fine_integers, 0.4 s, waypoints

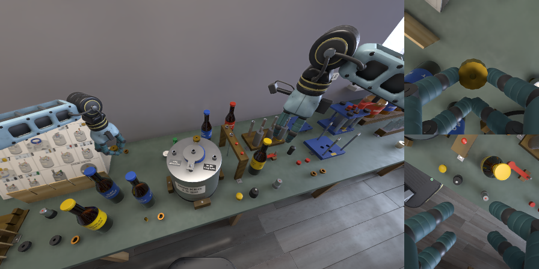R 447 -257 1070, 0 0 -100, 76 -65 0, 35, tips 18 -26 131, 19 26 131, -19 26 131, -19 -26 131. L 509 354 904, 0 1 -100, 83 -56 -1, 22, tips 18 20 130, 19 -18 130, -19 -5 130, -19 5 130. Base. Head 0 45. Camera 136 -6 1370, 70 0 -71, 0 -100 0
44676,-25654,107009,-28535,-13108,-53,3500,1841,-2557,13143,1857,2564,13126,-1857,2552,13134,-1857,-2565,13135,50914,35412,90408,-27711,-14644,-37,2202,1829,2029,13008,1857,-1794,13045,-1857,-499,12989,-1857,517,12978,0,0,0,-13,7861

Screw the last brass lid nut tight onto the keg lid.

44670,-25232,107122,-28606,-13032,-32,3463,1841,-2552,13146,1857,2502,13067,-1857,2593,13134,-1857,-2594,13135,50907,35762,90287,-27734,-14657,-29,770,1835,456,12459,1857,629,11968,-1857,1704,11664,-1857,-1601,11643,23,119,10,-12,7860
